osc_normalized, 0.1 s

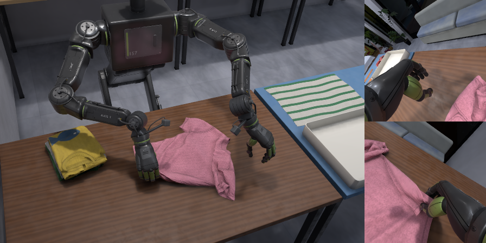R 588 -107 29, -4 16 -99, 99 -9 -5, 1, tips 16 42 122, 21 58 125, 4 57 124, -13 54 121, -27 56 109. L 700 258 119, 0 0 -100, -71 -70 0, 35, tips 15 -22 124, 21 -72 125, 4 -72 125, -12 -73 122, -28 -74 110. Base. Camera 1448 -394 1138, -67 30 -68, 36 93 6

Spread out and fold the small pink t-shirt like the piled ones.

[0.000, 0.000, 0.000, 0.000, 0.000, 0.000, 0.99, 0.000, 0.000, 0.000, 0.000, 0.000, 0.000, 0.000, 0.000, 0.000, 0.000, 0.000, 0.000, 0.000, 0.000, 0.000, -0.030, 0.027, -0.006, -0.037, 0.014, 0.088, 0.26, 0.000, 0.000, 0.000, 0.000, 0.000, 0.000, 0.000, 0.000, 0.000, 0.000, 0.000, 0.000, 0.000, 0.000, 0.000, 0.000, 0.000, 0.000]
